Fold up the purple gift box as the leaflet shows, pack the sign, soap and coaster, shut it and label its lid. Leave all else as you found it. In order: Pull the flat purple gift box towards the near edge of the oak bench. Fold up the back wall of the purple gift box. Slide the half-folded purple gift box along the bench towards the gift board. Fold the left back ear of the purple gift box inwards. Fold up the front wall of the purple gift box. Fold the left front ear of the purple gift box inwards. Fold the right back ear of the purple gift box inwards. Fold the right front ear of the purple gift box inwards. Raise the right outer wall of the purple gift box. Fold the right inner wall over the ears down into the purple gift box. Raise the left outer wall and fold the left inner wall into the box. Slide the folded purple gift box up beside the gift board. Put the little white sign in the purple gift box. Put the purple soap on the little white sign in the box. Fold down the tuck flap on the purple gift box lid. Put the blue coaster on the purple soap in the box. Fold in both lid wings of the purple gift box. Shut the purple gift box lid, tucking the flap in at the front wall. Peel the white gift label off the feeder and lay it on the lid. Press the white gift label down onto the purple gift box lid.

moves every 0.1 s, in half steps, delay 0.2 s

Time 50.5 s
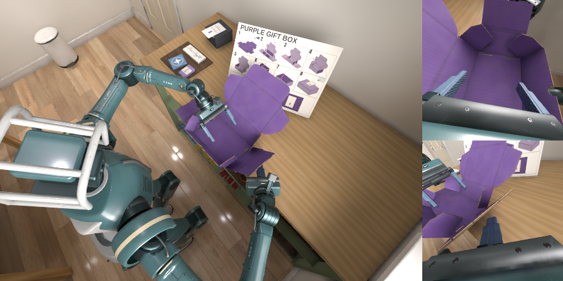C563 R527699321505546589600500495000e495675204 L489696362550561438422500437110e391660414

L458462539472500476500
L465478535472502476500
L473492531474502475500
L474500529474500475500
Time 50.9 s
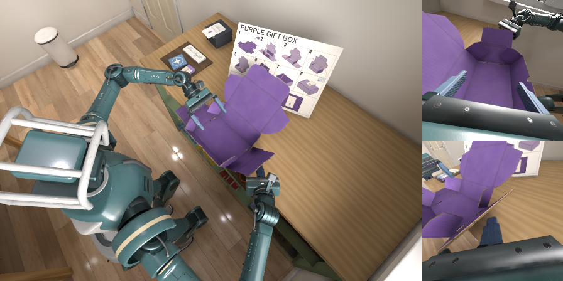C563 R527699321505546589600500495000e495675204 L482689369558541429422501437110e375670419

L474502531474500477500
L483518523482500484500
L494538508492500492484
L501538496
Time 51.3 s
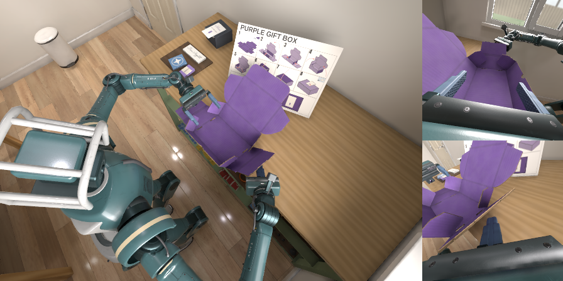C563 R527699322505546589600500495000e495675204 L476691375563518424423502437110e367683419

L502528493500502500469
L502522493
L504524491500500502460
L505526488500500502460
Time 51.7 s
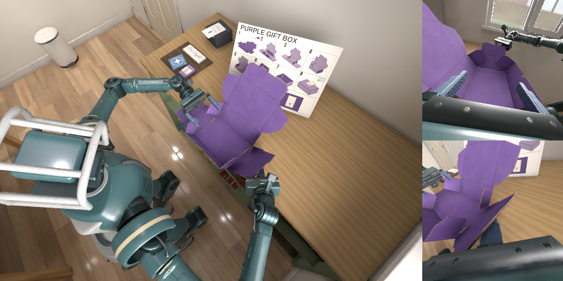C563 R526699321505546589600500495000e495675204 L477693375563517424423503437109e367686418

L505526486500500502460
R493486512494502501500 L505526486500502502460
R482466527486508501510 L504526489500502500460
R476456539480514501509 L504526491500500500467
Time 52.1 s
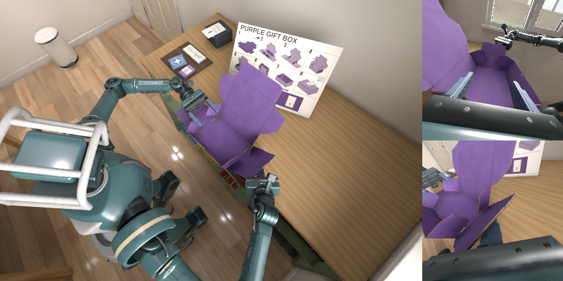C563 R525697323505548587600500494000e496676205 L477695374563517424422503437068e368686418

R479458540480520501522 L504526489500500500464
R483466539482522502500 L505526486
R485476539482522504500 L505524488499500502473
R482484537481522505500 L504524491497500505500
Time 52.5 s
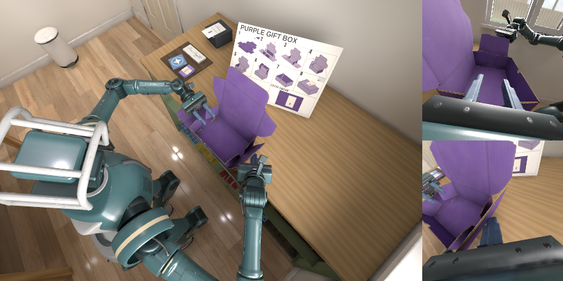C563 R520689331516560578598500480000e503677215 L478697372563517424423504437024e368687418

R481488533481522505500 L504522491497500505500
R485490524486516503500 L502518493497500505500
hold
hold
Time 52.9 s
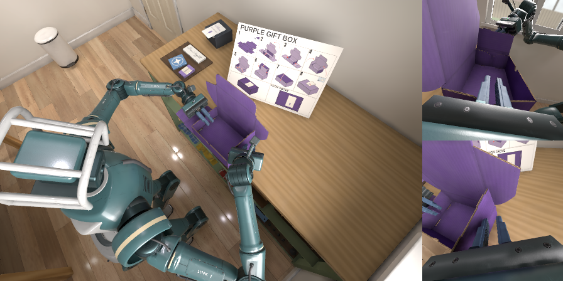C563 R517687337523569568595500468022e510676230 L478698371563517424423502436013e369688418

L501516498
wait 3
R499500502
hold
hold
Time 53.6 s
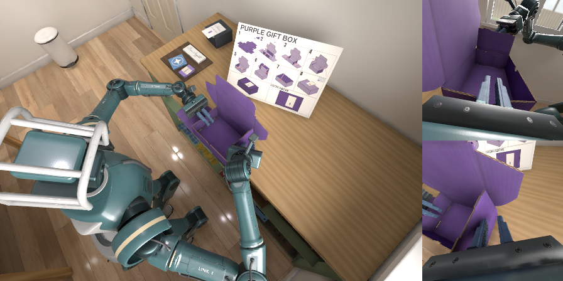C563 R517687337523569568595500468022e510676231 L478698371563517424423502437013e369688418

hold
R505498513489510505514e511484536
R508498523480518509526
R502500524480520509500
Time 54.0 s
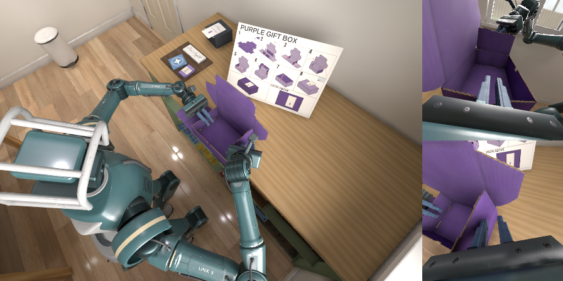C563 R517686337524572566594500465027e511675233 L478698371563517424423502436013e369688418

R495508515485518506500
R491512514489518505500
R489516515489518507507
R485526514488524509500
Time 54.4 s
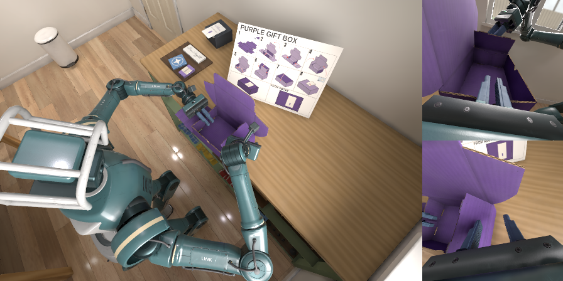C563 R517687341529581552587500452051e513672245 L478698371563517424423502436013e369688418

R482540512486530510500
R486554510486534510500
R494564501488532511500
R504568491490528511500
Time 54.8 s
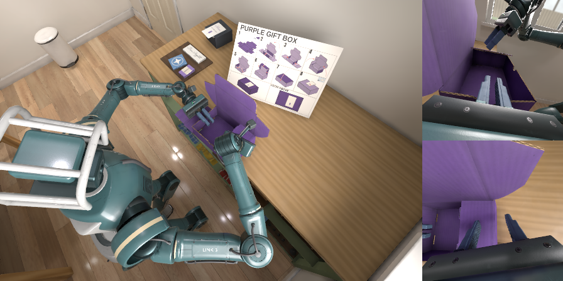C563 R514696343533587537575500434054e514673254 L478698371563517424423502437013e369688418

R511568485492522508486
R506560492
R500546500496506501476
R499528502
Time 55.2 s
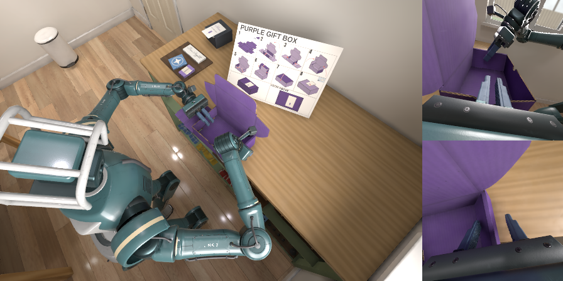C563 R514707342532590530567501426042e514677255 L478698371563517424423502437013e369688418

R507520494496502499462
R513514487
R515510486
R515508486
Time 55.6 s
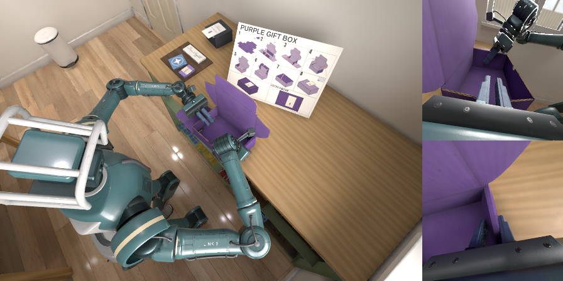C563 R514708342532589532567503426020e513678255 L478698371563517424423502437013e369688418

R510508491
R507506496
R505504497
hold
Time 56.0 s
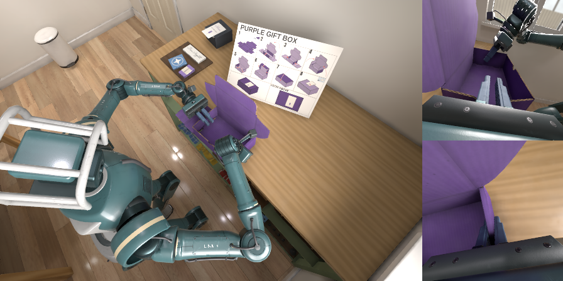C563 R514707341533589531567501426009e513678254 L478698371563517424423502437013e369688418

hold
R512516507496498501505
R518528514496494501500
R515542513
R510554506
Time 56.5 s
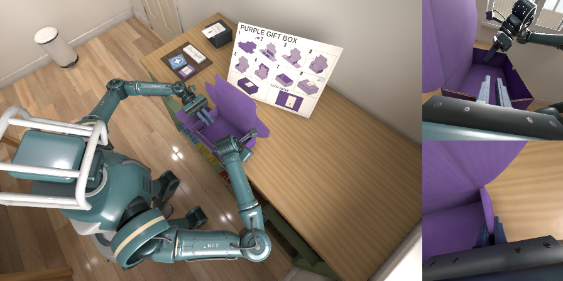C563 R516707342532589532570501428009e513678255 L478698371563517424423502436013e369688418

R507548502
R504536501497502503490 L500512500499502502540
R504524501 L485488516499500502540
R504516501 L468468538499496502540
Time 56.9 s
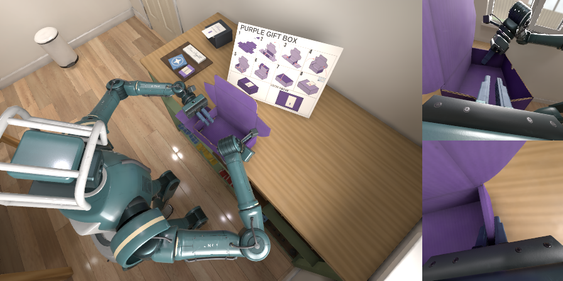C563 R516710343532589532570500429009e513679255 L478698371562517424422502437022e369688418

L449472562500490502540
R504514501 L441490572501486504540
L462530548501488504540e448494498
L493556512503496503540
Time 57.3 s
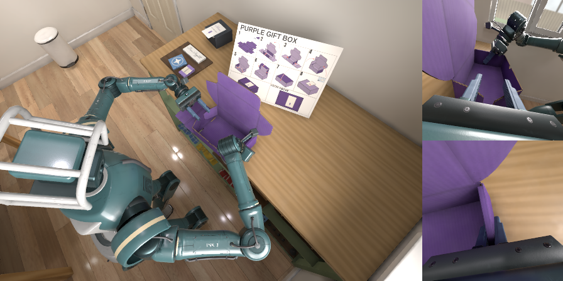C563 R516711343532589531570500429009e513679255 L467694384568519429428500431060e356684418

L521550483502500501540
L535530467500500502536
L538514462
L533508465500500500500
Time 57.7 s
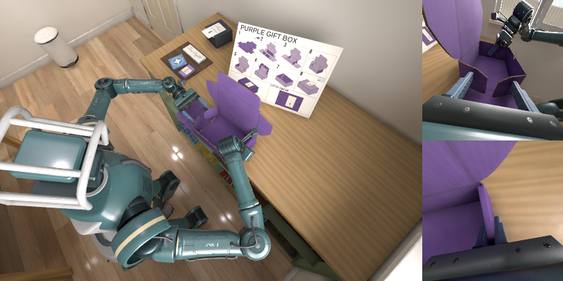C563 R516711343532589531570500429009e513680255 L470702381568521430428500430092e358686418

L531506468
L529506468
L522502478
L505500495500498502460
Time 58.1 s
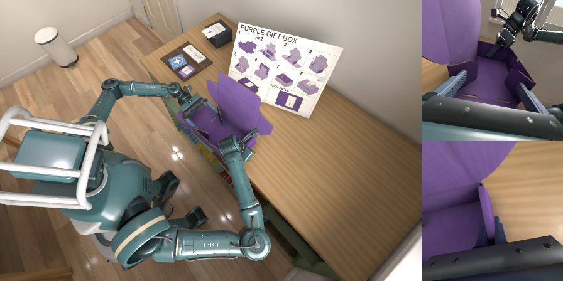C563 R517711343532590531570500429009e513680255 L477703374568521430428500430110e364688418

L477498524504488507490
L452498549507478513490
L434498561510472516460
L429500554510472516460
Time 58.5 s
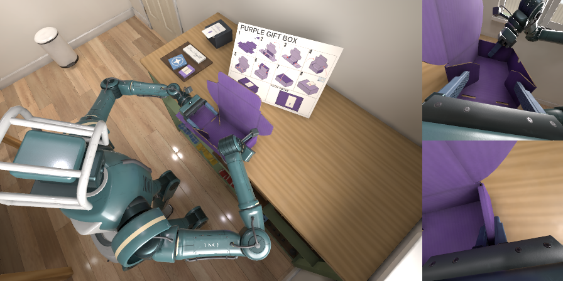C563 R517711343532590531570500429009e513680255 L472703378573526436434499425098e358684419

L425506530510472516460
L423512506510474518460
L423516486510474516460
L422518475508474517460
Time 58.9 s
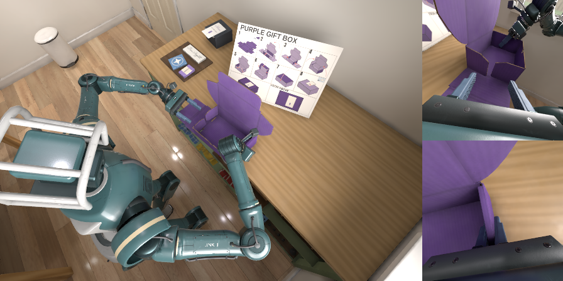C563 R517711343532590531570500429009e513680255 L454704384580541457453499411058e338674416

L423520471508474517460
L427520470508474517460
L452514481505482511465
L482506494
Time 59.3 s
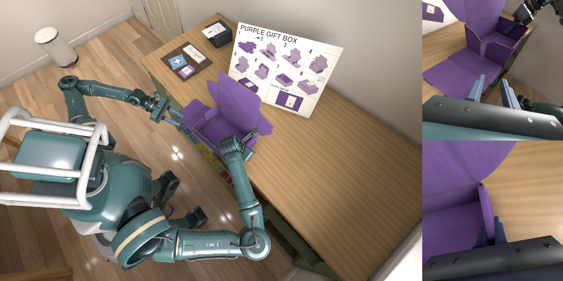C563 R517711343532590531570500429009e513680255 L440708379582551474469500405026e322670408

hold
L502502501
R502514500498502500500 L502500501500500500500
R494514493498506500500e501496496
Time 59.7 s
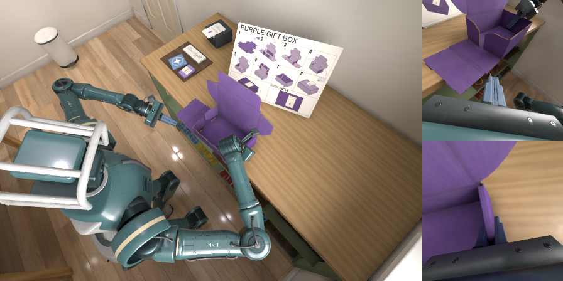C563 R517711343532590531570500429009e513680255 L437708378582553477472500404000e319670407

R488514484498512500500 L502504501
R480514478498516500500 L506530507500502500500
R479514474498516500500 L512562516500504500500
R486514483498510500500 L520582522500506500500
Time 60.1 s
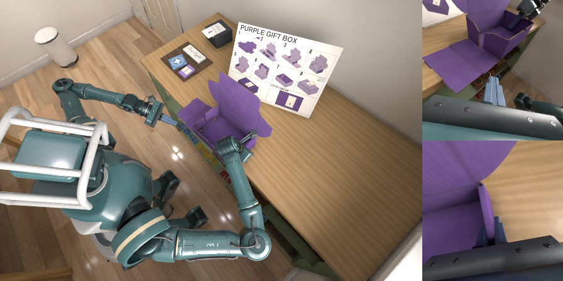C563 R514711340534590529565500424009e513679254 L438711379582553476472500404000e320671407

R494514491 L524582525500506500500e545510526
L538558530500504500500e556506528
L550526535e558500527
L537482534500496502500
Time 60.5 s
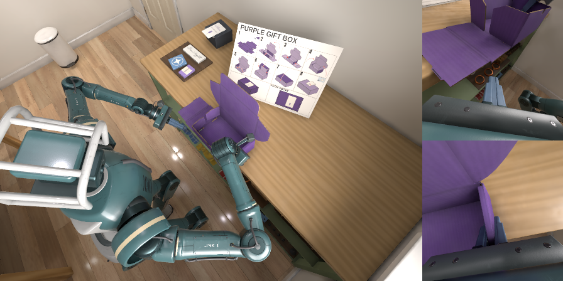C563 R513711339535590527562500421009e513679254 L445727385581553473468500405000e329673412

L516438533501490504500
L506416532501486504500
R497514497498500500500 L511412530503482503510
L524416523501480506509
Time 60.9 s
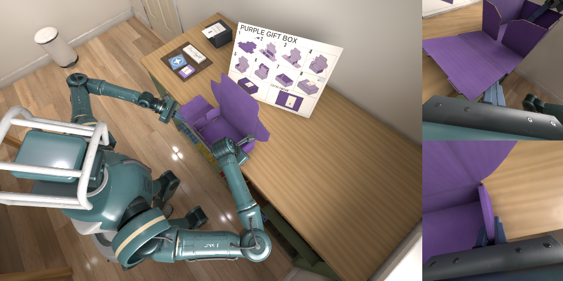C563 R513711338535590527561500421009e513679254 L448716391581554478474500404000e331670413

R498514499498498500500 L537418518501476506500
R498514499 L551426508501476506500
L563434497501478504514
L569446488499478506500e591460521
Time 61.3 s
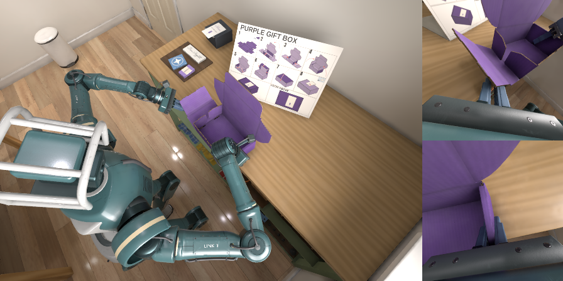C563 R513711338535590527560501420009e513679254 L455699394581558492490500401008e337666416

L568456484498478511500e600456515
L567466480500478516500e609452507
L564476476499476521514e616448495
L548484478499478521500
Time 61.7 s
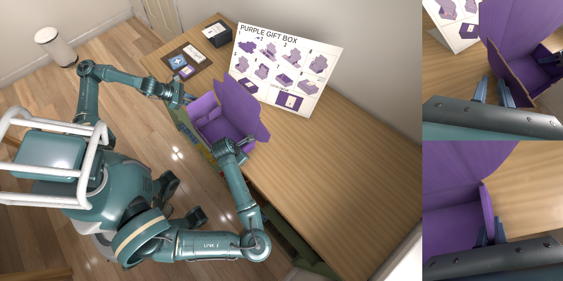C563 R513711338535590527560501420009e513679254 L471689391575566506507500400027e358657419

L529492483498480517500
L516498488497482513500
L514500488497484513512
L514502488497484513500
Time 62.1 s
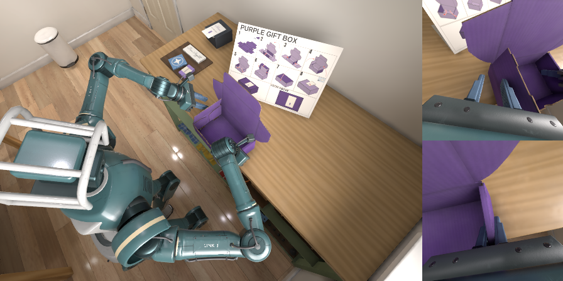C563 R513711338535590527560501420009e513679254 L476687387565575515522500402040e374649416

L513506485496484511500
L511512485494484510500
L511516487494484510507
L511526485493478514500
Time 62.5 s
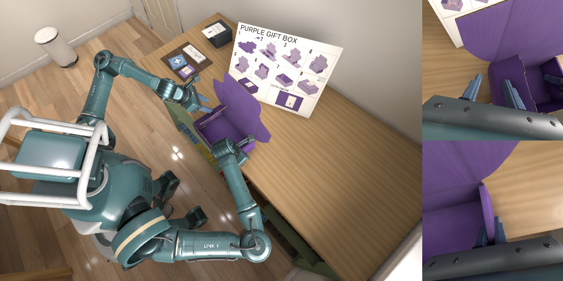C563 R513711338535590527560501420009e513679254 L478688385556580520534500406052e383645414

L510538481494472516500
L505554485491468514500
L499564494491468513500
L493568504493472512500
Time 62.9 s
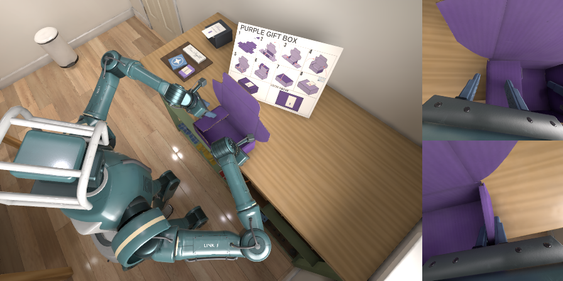C563 R513711338535590527560500420009e513679254 L480694382544586525550500413054e393645410

L486568512494478510486e516518498
L490560509496486507500
L500546500499494502481
L503528497500500502500
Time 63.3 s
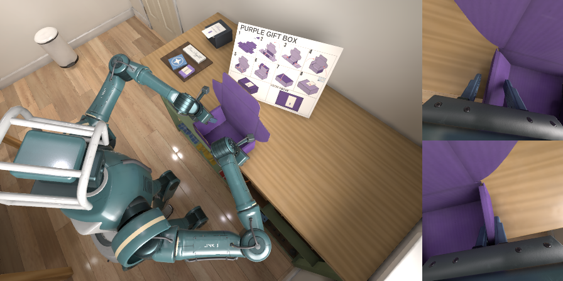C563 R513711338535590527560500420009e513679254 L478707383534590528563500423041e397648409

L499516504500500502468
L494506510
L493502512
L494500510
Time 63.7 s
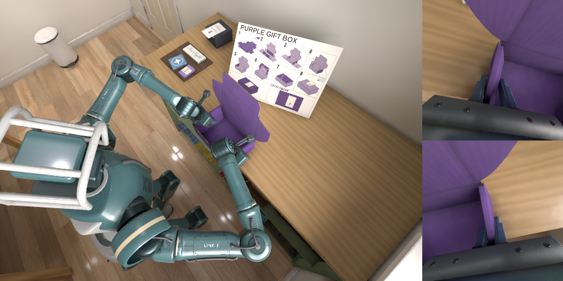C563 R513711338535590527560500420009e513679254 L478709382536590527563498423021e397650409

L499500504
L501496504
L501494504
hold
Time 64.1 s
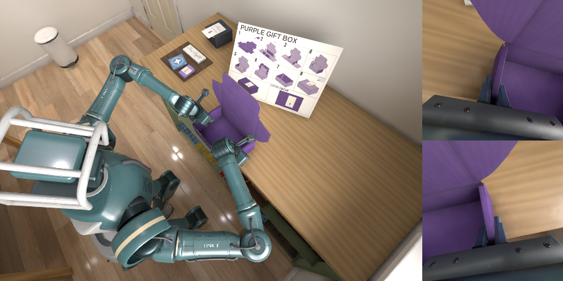C563 R513711338535590527560500420009e513679254 L478709383535590527562500422009e396650410

hold
L508510506500500502505
L514522507500504502500
L512532505
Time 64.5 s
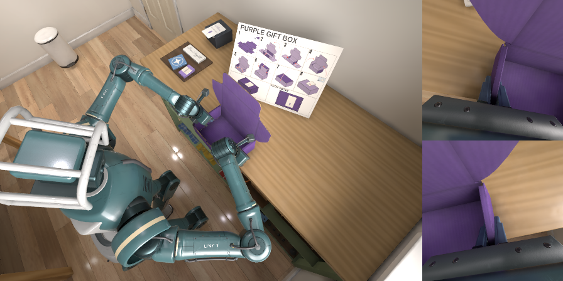C563 R513711338535590527560500420009e513679254 L478709383535590527562500421009e397650410

L507544504
L505542503
L505532503499498502490
R496510501 L505518503
